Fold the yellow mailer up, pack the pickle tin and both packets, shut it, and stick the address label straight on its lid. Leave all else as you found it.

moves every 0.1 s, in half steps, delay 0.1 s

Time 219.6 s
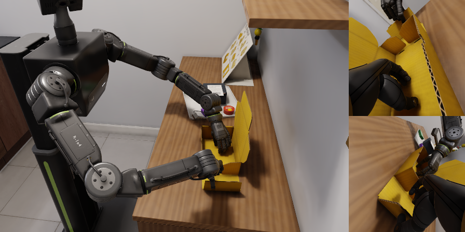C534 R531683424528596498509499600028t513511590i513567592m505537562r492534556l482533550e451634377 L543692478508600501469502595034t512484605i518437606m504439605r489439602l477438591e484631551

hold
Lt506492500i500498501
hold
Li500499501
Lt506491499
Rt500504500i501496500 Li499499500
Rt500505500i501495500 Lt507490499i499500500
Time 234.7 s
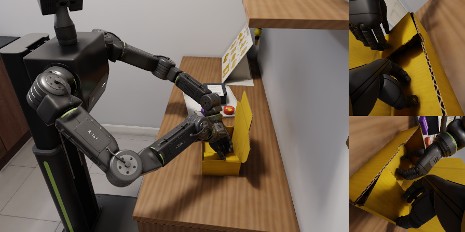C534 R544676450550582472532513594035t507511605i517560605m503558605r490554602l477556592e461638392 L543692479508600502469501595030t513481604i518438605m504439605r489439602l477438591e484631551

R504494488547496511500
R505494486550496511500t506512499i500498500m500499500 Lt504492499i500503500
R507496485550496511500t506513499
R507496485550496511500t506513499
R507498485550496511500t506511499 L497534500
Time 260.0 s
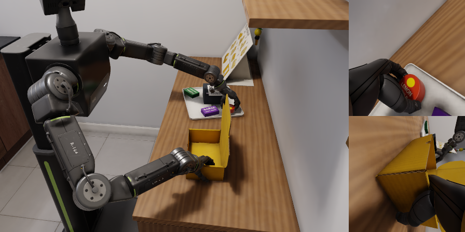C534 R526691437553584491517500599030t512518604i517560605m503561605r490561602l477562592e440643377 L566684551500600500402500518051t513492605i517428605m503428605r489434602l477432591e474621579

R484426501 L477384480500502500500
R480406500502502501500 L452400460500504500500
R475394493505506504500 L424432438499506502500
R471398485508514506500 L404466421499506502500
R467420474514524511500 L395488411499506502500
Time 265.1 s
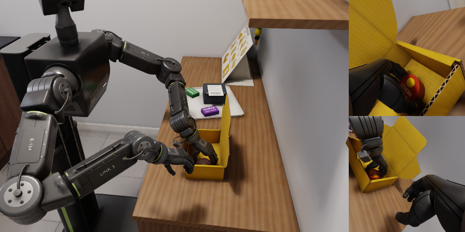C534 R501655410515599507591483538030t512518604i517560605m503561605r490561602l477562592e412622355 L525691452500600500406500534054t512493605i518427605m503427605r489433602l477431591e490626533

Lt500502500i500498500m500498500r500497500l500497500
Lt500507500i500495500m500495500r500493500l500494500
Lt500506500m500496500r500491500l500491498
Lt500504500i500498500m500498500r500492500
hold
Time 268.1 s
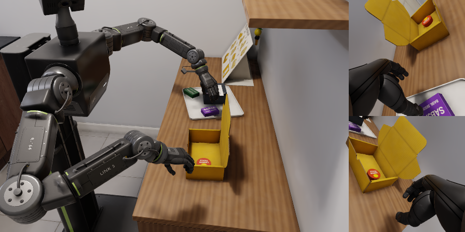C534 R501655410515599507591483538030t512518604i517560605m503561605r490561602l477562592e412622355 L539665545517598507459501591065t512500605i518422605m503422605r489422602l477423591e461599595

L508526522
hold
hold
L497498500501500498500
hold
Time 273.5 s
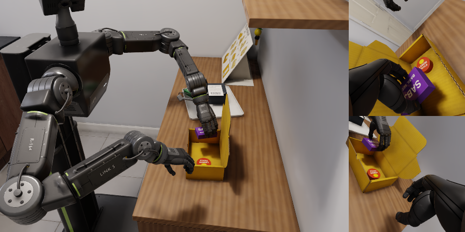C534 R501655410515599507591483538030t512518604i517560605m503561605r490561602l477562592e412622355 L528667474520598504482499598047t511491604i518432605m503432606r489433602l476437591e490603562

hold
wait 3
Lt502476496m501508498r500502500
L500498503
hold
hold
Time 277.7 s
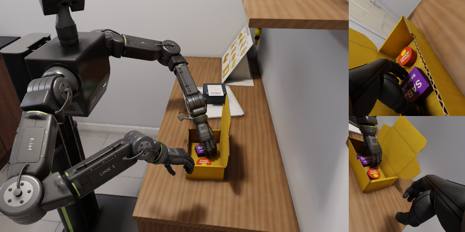C534 R501655410515599507591483538030t512518604i517560605m503561605r490561602l477562592e412622355 L529690474521598503483500598067t513501605i518421605m504421605r489422602l477423590e489615557

L499438502t500499500
L498402503l500498500
L497386510499496502500
L497388533496486502500
L498408562495474504500e474452566
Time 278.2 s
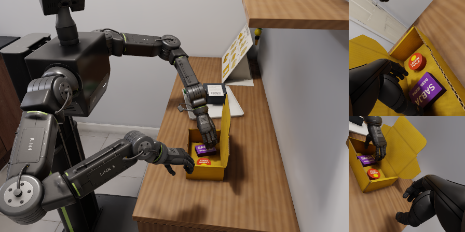C534 R501655410515599507591483538030t512518604i517560605m503561605r490561602l477562592e412622355 L529674475521598504481500598067t513500605i518421605m504421605r490421602l477422591e489606563

L497442586492464504500l499498499
L497472599489456504500
L496492606489454504500
L496498606489452504500
L496498606489452504500
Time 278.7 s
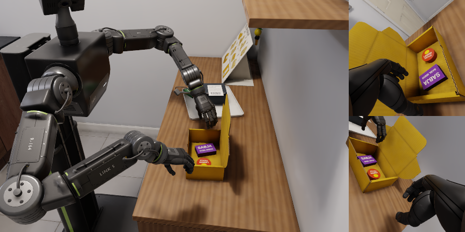C534 R501655410515599507591483538030t512518604i517560605m503561605r490561602l477562592e412622355 L529664493517598503455506589067t513500605i518421605m504421605r490421602l477423591e479603580

L496500606489454504500
L496500606489454504500
L495500608489454504500
L494500606491452505500
L494498606491452505500
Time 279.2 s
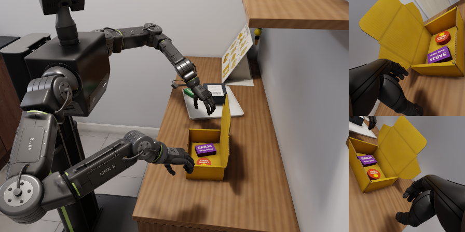C534 R501655410515599507591483538030t512518604i517560605m503561605r490561602l477562592e412622355 L528664516514599499427510568067t513500605i518421605m504421605r490421602l477423591e464604593

L492498605489454504500
L489498605489454504500
L489498605490454503500
L488500604489452504500
L488498604490452503500
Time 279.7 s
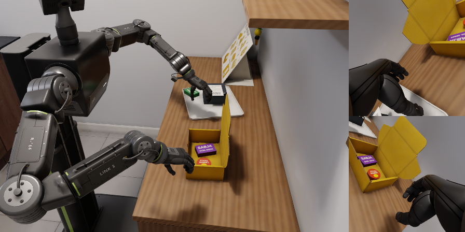C534 R501655410515599507591483538030t512518604i517560605m503561605r490561602l477562592e412622355 L527664538511599496408512538067t513500605i518421605m504421605r490421602l477423591e449601601

L485500605491454505500
L485498605491454505500
L486498606489454504500
L486498606489452504500
L486500606490452503500
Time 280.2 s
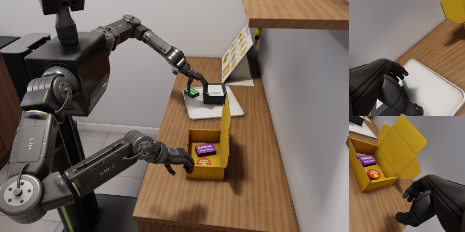C534 R501655410515599507591483538030t512518604i517560605m503561605r490561602l477562592e412622355 L524664560510599491401510504067t513500605i518421605m504421605r490421602l477423591e438596605

L486500606492452504500
L485498605492454504500
L485498605489454504500e468490506
Re502504501 L486498603489454504500e469494504
L486502600489452504500
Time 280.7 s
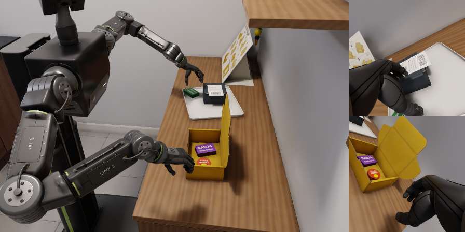C534 R501655410515599507591483538030t512518604i517560605m503561605r490561602l477562592e412623355 L522664582511599487405506470067t513500605i518421605m504421605r490421602l477423591e430593607

L489506593490454503500
L489522570492458504500
L493530545493466502500
L496524522496478502500
hold
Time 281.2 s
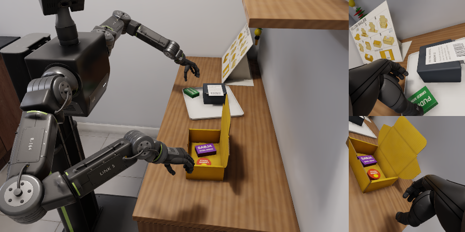C534 R501655410515599507591483538030t512518604i517560605m503561605r490561602l477562592e412623355 L520668598512598483418500442067t513500605i518421605m504421605r490421602l477423591e429593607

hold
hold
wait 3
L497500498
hold
L497498498
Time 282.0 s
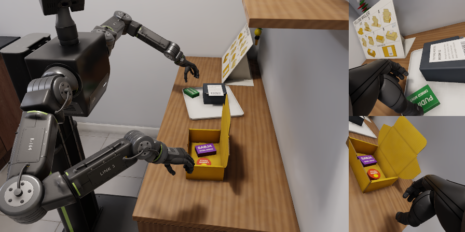C534 R501655410515599507591483538030t512518604i517560605m503561605r490561602l477562592e412623355 L520669598513598483420500440067t513500605i518421605m504421605r490421602l477423591e429593607

hold
L498498499
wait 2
L497518500
L499550502500502500500
L500580503
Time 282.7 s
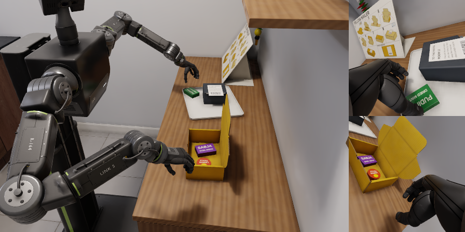C534 R501655410515599507591483538030t512518604i517560605m503561605r490561602l477562592e412623355 L520672599513598484420500440067t513500605i518421605m504421605r490421602l477423591e430594607

L500596503500504500500
L499588502
L497572500
L496546499
L496524499
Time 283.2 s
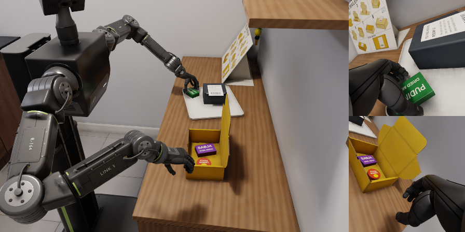C534 R501655410515599507591483538030t512518604i517560605m503561605r490561602l477562592e412622355 L520689599512598483419500442067t513500605i518421605m504421605r490421602l477423591e438599605

hold
hold
hold
Lt500497500i500503500m500503500r500504500l500503501
Lt500492500i500509500m500509500r500510500l500509501
Lt500489500i500512500m500512500r500513500l500505501
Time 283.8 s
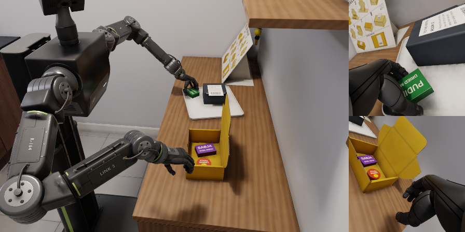C534 R501655410515599507591483538030t512518604i517560605m503561605r490561602l477562592e412623355 L520690599512598483419500442061t513497605i518424605m504424605r490425602l477427592e439600605

Lt500489500i500511500m500511500r500507500
Lt500497500i500502500m500501500r500504500l499501499
Lt501488499i499504500m500501499r500501500l500503499
Lt501479497i499508499m500503499r500503500
Lt501477497i499511499m500505499
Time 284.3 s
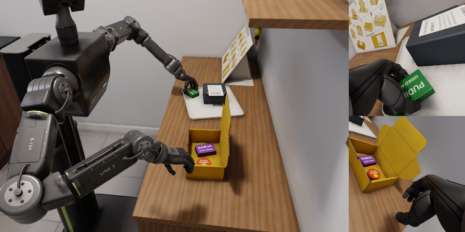C534 R501655410515599507591483538030t512518604i517560605m503561605r490561602l477562592e412622355 L520690599512598483419500442047t513491605i518430605m504430605r490431602l477432591e439600605

L498494499t501477496i500514498m500508499l500503500
L498476499r500504500
L498452499t500477496i500514498
L498424499l500503500
L499402494
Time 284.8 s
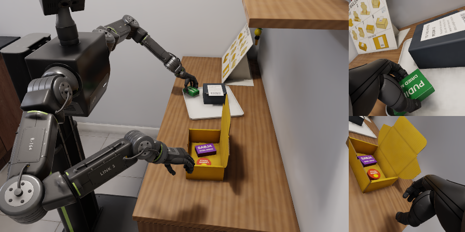C534 R501655410515599507591483538030t512518604i517560605m503561605r490561602l477562592e412623355 L520684599512598484419500441046t514490605i518431605m504432605r490432602l477434591e436597606

L500390480500502500500
L505390458500506500500
L507418422500514500500
L510452392500520500500t498476495r500503500
L514480371499522502500
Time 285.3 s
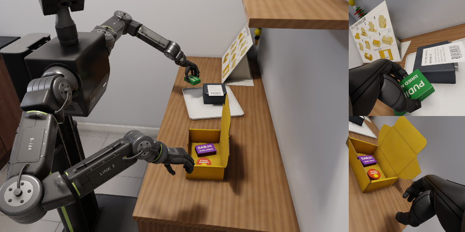C534 R501655410515599507591483538030t512518604i517560605m503561605r490561602l477562592e412623355 L521665588512598483416501446046t514490605i517431605m504432605r490433602l477434591e431593607

L515494363499522502500
L515498363499522502500
L514500361498524499500
L514498361498524499500e574524479
L514498361498524499500e583520471
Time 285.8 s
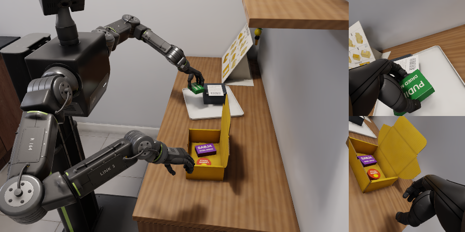C534 R501655410515599507591483538030t512518604i517560605m503561605r490561602l477562592e412622355 L525664559508598481408500461046t513490605i517432605m503432605r489433602l477434591e443598604

L514498361500524500500e588520465
L514500361500524500500
L511500362500522500500
L509500361500522500500
L507502361498522499500t497476495r501504499l501502500
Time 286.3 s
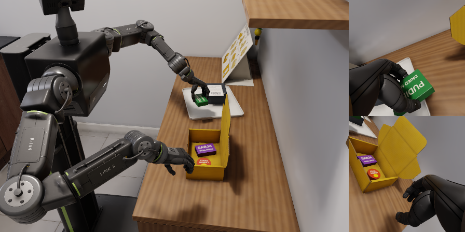C534 R501655410515599507591483538030t512518604i517560605m503561605r490561602l477562592e412622355 L528664530505598481403500477046t513490605i517432605m503432605r489433602l477434591e462603595

L504504361498524499500e584524434
L501504362498524499500
L498504362500524500500
L495506362500522500500
L496506365500522500500e568524406
